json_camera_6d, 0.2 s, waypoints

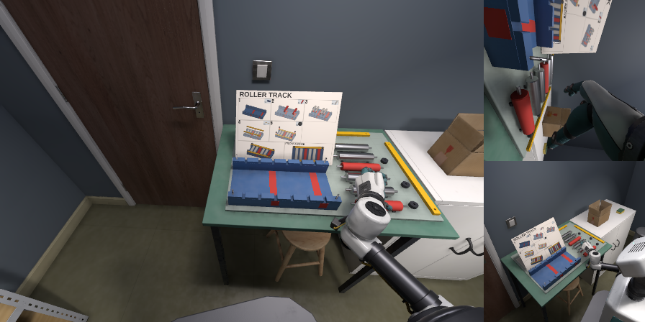R 436 93 650, 84 18 52, -16 -83 54, 96, tips 15 -12 123, 24 105 124, 6 106 125, -10 40 66, -22 39 60. Base. Camera 654, 0 -71 -71
{"arm": {"position": [0.436, 0.093, 0.650], "rotation": [-0.527, 0.530, 0.664, -0.157, -0.829, 0.537], "gripper": 0.096, "thumb": [0.015, -0.012, 0.123], "index": [0.024, 0.105, 0.124], "middle": [0.006, 0.106, 0.125], "ring": [-0.010, 0.040, 0.066], "little": [-0.022, 0.039, 0.060]}, "base": [0.000, 0.000, 0.000]}

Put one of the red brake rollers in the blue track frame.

{"arm": {"position": [0.440, 0.094, 0.653], "rotation": [-0.541, 0.528, 0.655, -0.136, -0.823, 0.551], "gripper": 0.091, "thumb": [0.015, -0.002, 0.124], "index": [0.024, 0.091, 0.125], "middle": [0.006, 0.095, 0.125], "ring": [-0.010, 0.040, 0.067], "little": [-0.021, 0.039, 0.060]}, "base": [0.000, 0.000, 0.000]}
